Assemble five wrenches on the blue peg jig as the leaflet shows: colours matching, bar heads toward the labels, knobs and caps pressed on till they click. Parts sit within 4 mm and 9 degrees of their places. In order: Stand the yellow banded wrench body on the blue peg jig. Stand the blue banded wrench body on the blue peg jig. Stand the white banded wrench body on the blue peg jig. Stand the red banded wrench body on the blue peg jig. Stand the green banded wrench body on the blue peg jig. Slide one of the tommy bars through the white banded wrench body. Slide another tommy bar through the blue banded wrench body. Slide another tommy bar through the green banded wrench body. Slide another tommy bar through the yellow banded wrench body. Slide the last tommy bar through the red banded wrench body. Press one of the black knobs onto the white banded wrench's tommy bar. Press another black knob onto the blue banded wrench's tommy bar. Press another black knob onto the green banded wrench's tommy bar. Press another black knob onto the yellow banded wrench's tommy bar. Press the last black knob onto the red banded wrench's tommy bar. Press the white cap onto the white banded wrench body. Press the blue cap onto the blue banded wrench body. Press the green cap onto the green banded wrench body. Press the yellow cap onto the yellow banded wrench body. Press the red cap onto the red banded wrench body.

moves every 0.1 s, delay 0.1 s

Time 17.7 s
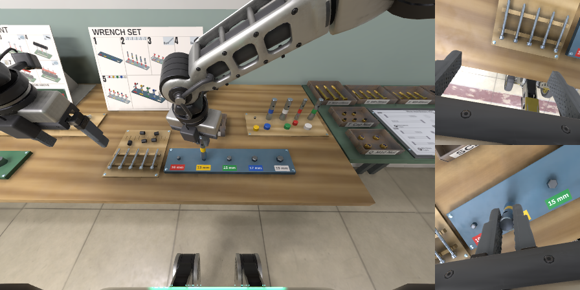C550 R492586322507597525596500471015e550498299 L424569307500598517600500499110e374520246 E500550

R501506500
R501506500
R501505500
R501504500
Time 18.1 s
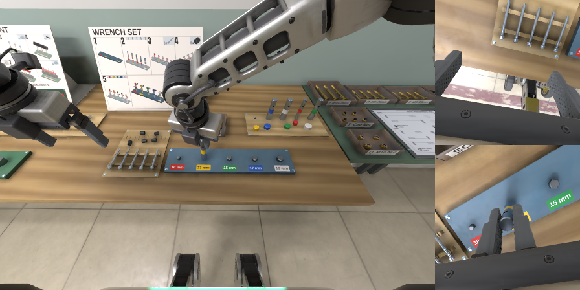C550 R492589322507597525596501471015e550499299 L424569307500599517600500499110e374520246 E500550

hold
hold
R500500500500500500500
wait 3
R500500500500500500529
hold
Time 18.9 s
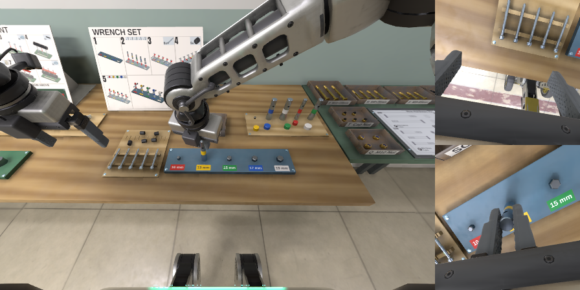C550 R492589322507597525596501471015e550499300 L424569307500599517600500499110e374520246 E500550

hold
hold
hold
hold
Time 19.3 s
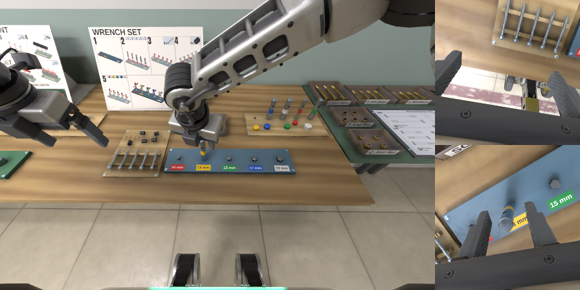C550 R492589322507597525596501471044e550499300 L424569307500598517600500499110e374520246 E500550

hold
R500488500
R502476502
R514470512
R527472522
